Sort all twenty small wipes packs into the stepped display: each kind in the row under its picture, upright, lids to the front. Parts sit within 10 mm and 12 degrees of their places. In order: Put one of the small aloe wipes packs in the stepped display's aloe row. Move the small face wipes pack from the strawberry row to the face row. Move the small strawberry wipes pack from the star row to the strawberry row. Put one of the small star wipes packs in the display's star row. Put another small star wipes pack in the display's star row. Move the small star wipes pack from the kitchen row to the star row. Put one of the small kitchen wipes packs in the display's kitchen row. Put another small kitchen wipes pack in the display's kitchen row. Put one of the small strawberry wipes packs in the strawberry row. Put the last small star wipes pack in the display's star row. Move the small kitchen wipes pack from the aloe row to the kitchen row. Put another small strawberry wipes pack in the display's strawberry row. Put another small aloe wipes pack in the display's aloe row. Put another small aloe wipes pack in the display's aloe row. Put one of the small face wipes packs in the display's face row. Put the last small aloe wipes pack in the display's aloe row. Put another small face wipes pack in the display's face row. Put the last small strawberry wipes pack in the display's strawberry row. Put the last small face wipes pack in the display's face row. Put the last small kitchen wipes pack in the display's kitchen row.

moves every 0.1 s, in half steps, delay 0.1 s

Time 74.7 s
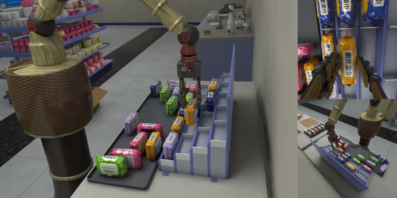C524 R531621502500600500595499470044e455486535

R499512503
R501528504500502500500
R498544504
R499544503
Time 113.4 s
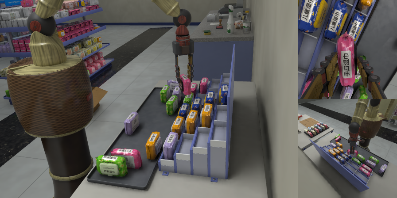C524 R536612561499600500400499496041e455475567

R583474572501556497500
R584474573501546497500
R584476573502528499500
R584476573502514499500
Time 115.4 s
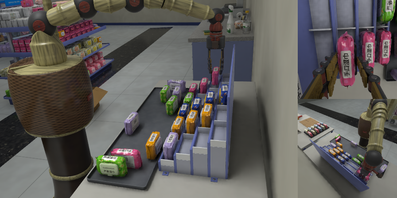C524 R578621597500600500405500530041e477521586

R493530497
R494514499
hold
hold
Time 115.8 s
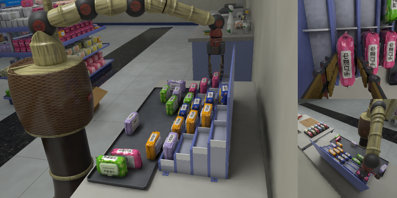C524 R578627597500600500405500530041e477526586

R492496498499500498511
R492498498
hold
hold
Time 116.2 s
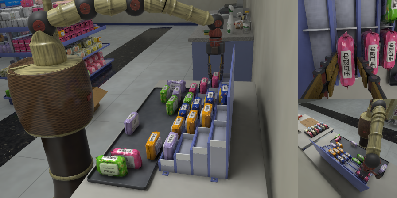C524 R578627597501600499405501531041e477525586

hold
hold
hold
R493478497
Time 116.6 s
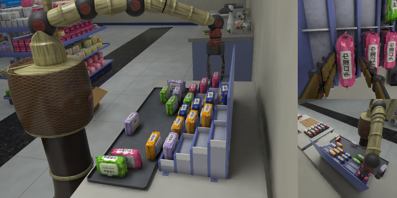C524 R578628597500600499405500530052e477525586

R493454497
R490424500
R482402502
R464416510
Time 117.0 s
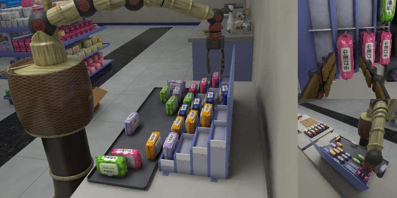C524 R578618597501600499405501530052e476519586

R435456522
R412500531
R404524537
R402540538
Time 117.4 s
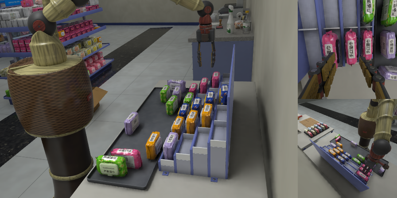C524 R564611602501600499405501531052e469499588

R399548537
R399548537501498502500
R399548537
R398548536
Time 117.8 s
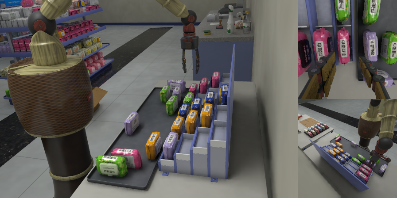C524 R544622610501600500405501530052e462488593

R400546537
R399546537
R400548537
R406546536501498502500
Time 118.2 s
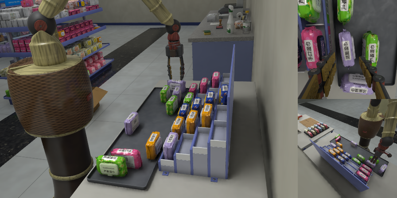C524 R524632618501600500404501530052e456484598

R420538528
R441526521
R470510509
hold
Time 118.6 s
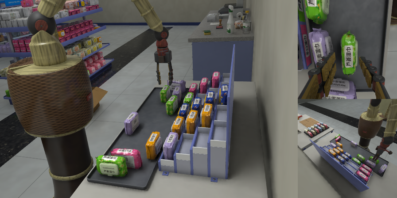C524 R509640624500600500404500529052e452484604

hold
R499496498500500500500
hold
hold
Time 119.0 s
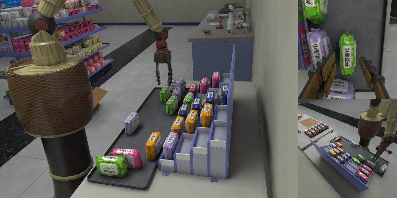C524 R509640624500600500404500529052e452484604

hold
hold
R497496495
hold
hold
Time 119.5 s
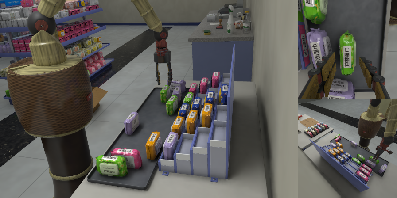C524 R509640624500600500404500529052e452484604

hold
R497512499500502500500
R494530499500504500500
R494542499500504500500
R499538498
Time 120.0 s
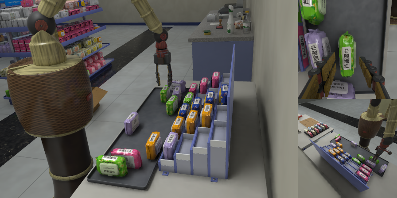C524 R509643624500600500405500530052e453487604

R498532497
R496522498
R496510498
R497500499
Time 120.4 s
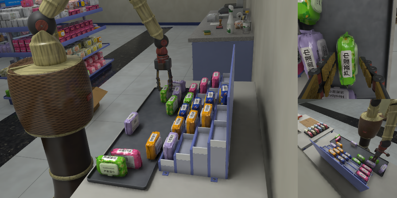C524 R509651624500600500405500531052e456492605

hold
hold
R499496498500500500489
hold
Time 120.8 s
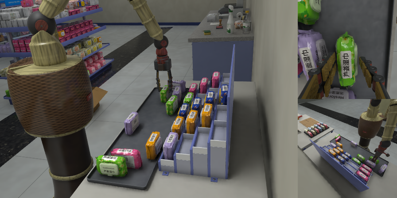C524 R509651624500600500405500531052e456493605

hold
R496496498
hold
hold
